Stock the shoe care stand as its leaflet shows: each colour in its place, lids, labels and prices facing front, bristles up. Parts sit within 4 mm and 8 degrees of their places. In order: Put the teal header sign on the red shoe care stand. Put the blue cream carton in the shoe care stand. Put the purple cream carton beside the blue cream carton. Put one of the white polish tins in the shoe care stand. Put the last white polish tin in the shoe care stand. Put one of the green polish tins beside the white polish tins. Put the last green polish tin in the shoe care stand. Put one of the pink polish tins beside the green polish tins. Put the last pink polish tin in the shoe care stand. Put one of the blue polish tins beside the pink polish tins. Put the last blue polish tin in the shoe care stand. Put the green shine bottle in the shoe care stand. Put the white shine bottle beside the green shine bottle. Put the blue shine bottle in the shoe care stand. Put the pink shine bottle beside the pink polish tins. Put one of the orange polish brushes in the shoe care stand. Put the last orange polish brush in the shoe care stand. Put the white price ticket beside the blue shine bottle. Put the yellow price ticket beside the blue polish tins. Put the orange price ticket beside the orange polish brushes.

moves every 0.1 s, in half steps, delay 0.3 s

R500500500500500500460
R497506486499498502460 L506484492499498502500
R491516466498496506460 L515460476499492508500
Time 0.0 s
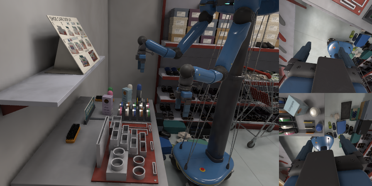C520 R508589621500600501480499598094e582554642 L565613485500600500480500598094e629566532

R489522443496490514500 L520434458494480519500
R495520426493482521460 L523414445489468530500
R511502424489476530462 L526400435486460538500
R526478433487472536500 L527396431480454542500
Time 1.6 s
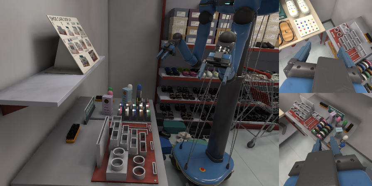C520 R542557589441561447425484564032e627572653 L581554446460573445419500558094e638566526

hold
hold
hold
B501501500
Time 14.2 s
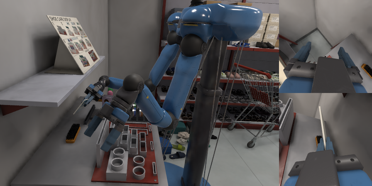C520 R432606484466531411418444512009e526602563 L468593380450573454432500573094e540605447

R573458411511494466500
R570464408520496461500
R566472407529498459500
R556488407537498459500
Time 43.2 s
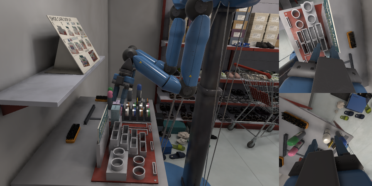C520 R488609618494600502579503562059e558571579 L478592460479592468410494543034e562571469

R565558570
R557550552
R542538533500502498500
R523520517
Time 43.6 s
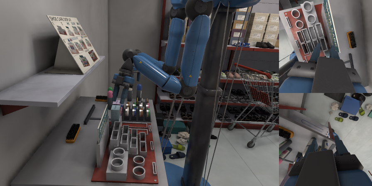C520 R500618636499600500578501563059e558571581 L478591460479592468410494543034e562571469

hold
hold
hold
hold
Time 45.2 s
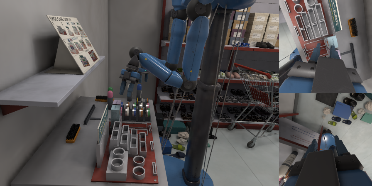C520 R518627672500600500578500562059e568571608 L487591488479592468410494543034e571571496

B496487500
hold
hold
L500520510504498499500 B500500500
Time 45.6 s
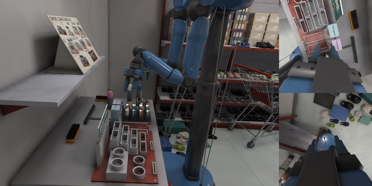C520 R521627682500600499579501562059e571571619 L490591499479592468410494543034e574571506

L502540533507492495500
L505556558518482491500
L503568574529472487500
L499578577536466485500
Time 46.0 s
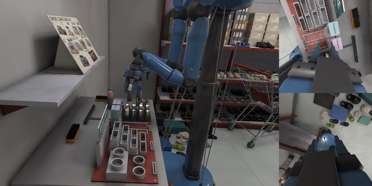C520 R521626681500600500579500562059e571571619 L490596501481593470409495541034e574571506

L493582574538464485500
L489580567537466489500
L483574562534470495500
L486558548523480496500
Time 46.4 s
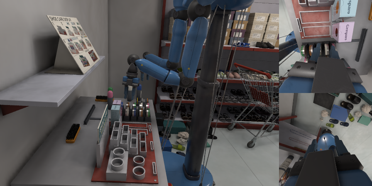C520 R521627682500600500579500562059e571571619 L490613518497600491401498516034e569571508

L491540535513490498500
L496520520
L499506506
hold
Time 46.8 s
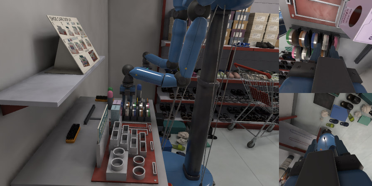C520 R521627681500600500579500562059e571571619 L487626529501600508400501500034e565571508

hold
hold
hold
L502518502
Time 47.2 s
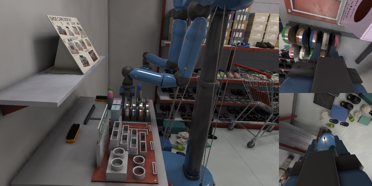C520 R521627682500600500579500562059e571571619 L487627530500600509400500500034e565571508

L505536505
L505538503
L502532500500500500477
L500518498
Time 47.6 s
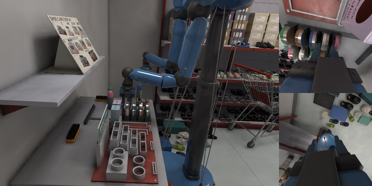C520 R521627681500600500579500562059e571571619 L487630530500600509400500500034e565571508

hold
hold
hold
hold
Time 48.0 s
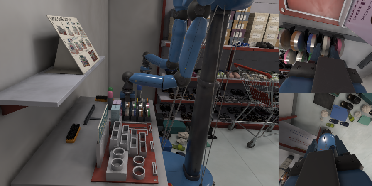C520 R521627681500600500579500562059e571571619 L487636530500600509400500500024e565571508

L500496500
L500482500
L500464500
L500456500
L500450498
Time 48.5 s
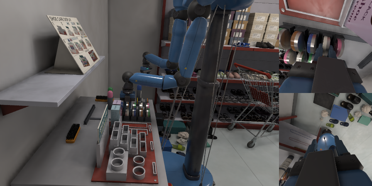C520 R521627682500600500579500562059e571571619 L488635530500600509400500500021e565571508

L502440492501502504500
L506430479501502506500
L511426453500500510500
L515426427500498512500
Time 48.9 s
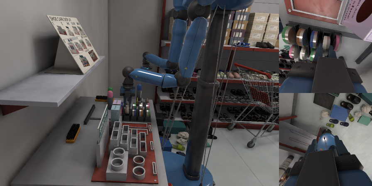C520 R521627682500600500579500562059e571571619 L487624530499600509400499500021e567571508

L514434409497498514500
L512444398495500513500
L506456389493500513500
L501466386490500510500
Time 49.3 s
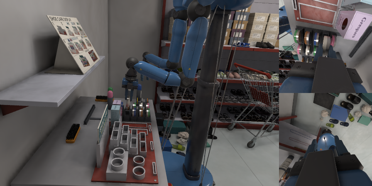C520 R521627682500600500579500562059e571571619 L490610520492599509400492500021e571571507

L495474383489498506500
L490480380487498504500
L484488378488498500500
L477494381491498496500
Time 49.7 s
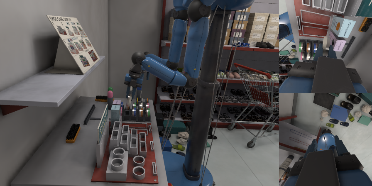C520 R521627681500600500579500562059e571571619 L491599493482598504402482501021e574571506

L471500382493500493500
L466506385494500489500
L460516394499498485500
L458528406504498482500
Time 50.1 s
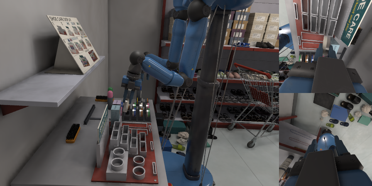C520 R521627682500600500579500562059e571571619 L488596470482598498402482500021e565571502

L467540430506500483500
L478546457505500487500
L488544479
L497534495500500498500
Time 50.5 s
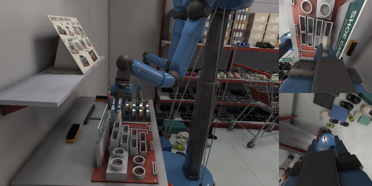C520 R521627681500600500579500562059e571571619 L480600447493600498400493500021e548566490

L502518502
hold
L500500500
hold
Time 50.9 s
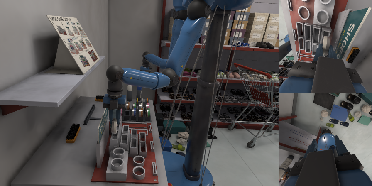C520 R521627681500600500579500562059e571571619 L477610441500600500400500500021e543563485

hold
L500502498
L500506498
L502514498
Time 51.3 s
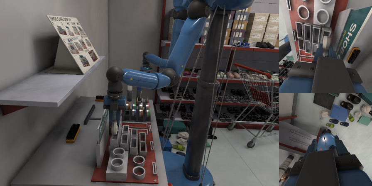C520 R521627681500600500579500562059e571571619 L477610441500600500400500500021e543563485

L502522498
L500526500
L500528500
L500526500
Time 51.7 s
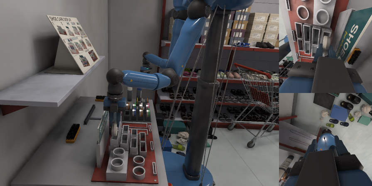C520 R521627682500600500579500562059e571571619 L478613441500600500400500500021e543563485

L500522500
L500512500
L502504502
hold
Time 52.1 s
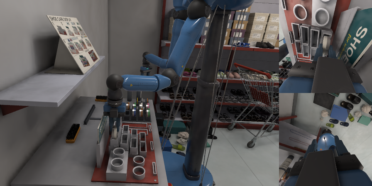C520 R521627681500600500579500562059e571571619 L477619441500600500400500500021e544563485

hold
L502502502500500500510
hold
hold
hold
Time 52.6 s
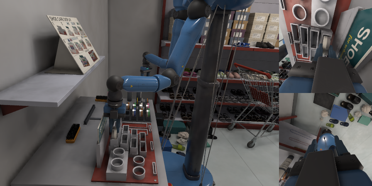C520 R521627681500600500579500562059e571571619 L477620441500600500400500500021e544564486

L500500500
hold
L500486500
L500466500
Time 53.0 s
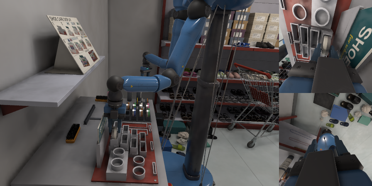C520 R521627681500600500579500562059e571571619 L478620441500600500400500500031e544564486

L507452507
L520446522500500502500
L535452548499500504503
L547462579499500506500
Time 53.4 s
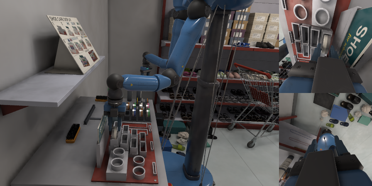C520 R521627681500600500579500562059e571571619 L478615441500600500400500500031e544564486

L551480602501500506500
L543498611
L532512615504500503500
L525524617505502503500
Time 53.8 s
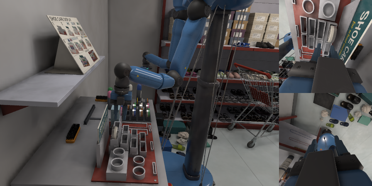C520 R521627681500600500579500562059e571571619 L484606451497600499400497500031e553568493

L521532618506502501500
L519534618508500500500
L521532618509500498500
L525530619507500497500
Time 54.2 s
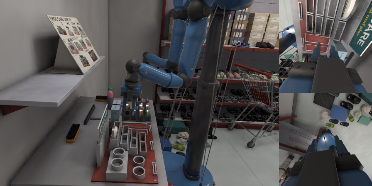C520 R521627682500600500579500562059e571571619 L492608477493600501400493500034e568571504

L529528618507500497500
L534526617507500495500
L536524617505500495500
L536522615505500497500
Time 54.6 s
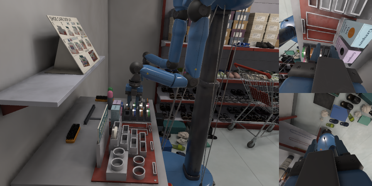C520 R521627681500600500579500562059e571571619 L498616506495600505400495500034e580571506

L536526613503500496500
L534530613503500496500
L527528599
L518524575502500498500
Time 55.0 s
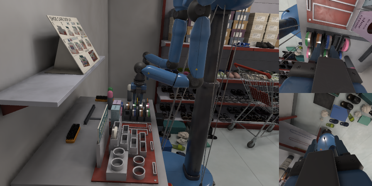C520 R521627681500600500579500562059e571571619 L506621531498600508400498500034e582571504

L509516547
L504508521
hold
hold
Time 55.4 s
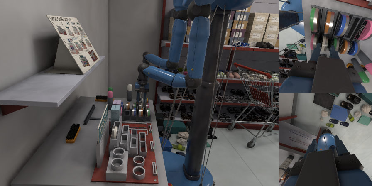C520 R521627682500600500579500562059e571571619 L511626550500600508400500500034e579571504

hold
L498520502
L498538502
L498538502
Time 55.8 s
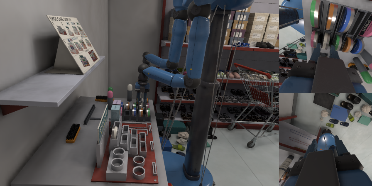C520 R521627681500600500579500562059e571571619 L511627552500600509400500500034e579571504

L500530500500500500478
L500516500
hold
hold
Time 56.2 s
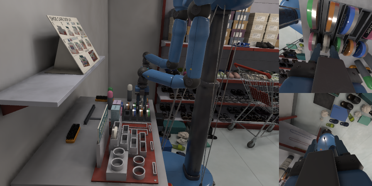C520 R521627682500600500579500562059e571571619 L510633552500600509400500500034e578571504

hold
hold
L500496500
L500482500
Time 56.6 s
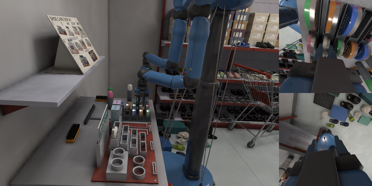C520 R521627681500600500579500562059e571571619 L510636552500600509400500500021e578571504

L500466500
L500456498
L500450498
L498440491502500502500
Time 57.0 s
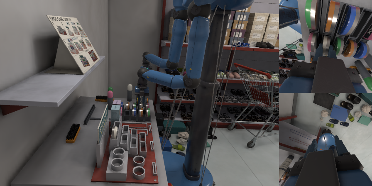C520 R521627681500600500579500562059e571571619 L510632552500600509400500500021e578571504

L494432480503500505500
L491426455504500509500
L483424431504500513500
L478430416503500515500
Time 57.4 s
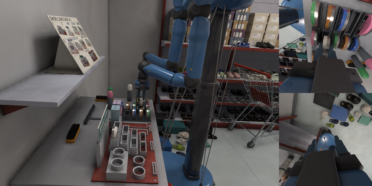C520 R521627682500600500579500562059e571571619 L510619550498599510400498500021e579571503

L474438405499500514500
L471448398497498516500
L468456396493498515500
L464462393491498513500
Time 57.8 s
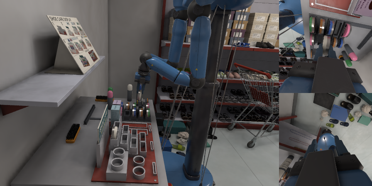C520 R521627681500600500579500562059e571571619 L506604535489598513401488500021e584571503

L463468391489498512500
L463474389486498509500
L461478388486498507500
L459486388487498504500
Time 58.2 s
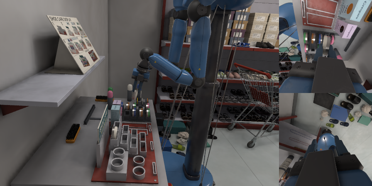C520 R521627682500600500579500562059e571571619 L498594508477597508403477500021e584571507

L457494387486498499500
L453504391489498494500
L451516396492498488500
L455534411497498483500
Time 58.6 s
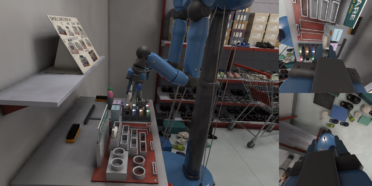C520 R521627682500600500579500562059e571571619 L490591484475597498403475501021e572571506

L458550432503500476500
L469560463506500473500
L480564488505500475500
L492554498503500486500
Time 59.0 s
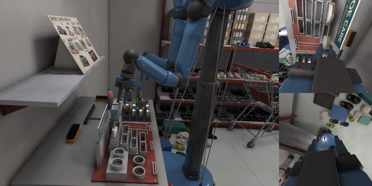C520 R521627681500600500579500562059e571571619 L481596466485599496401485500021e559570500

L498536502501500496500
L502516500
L502504500
hold
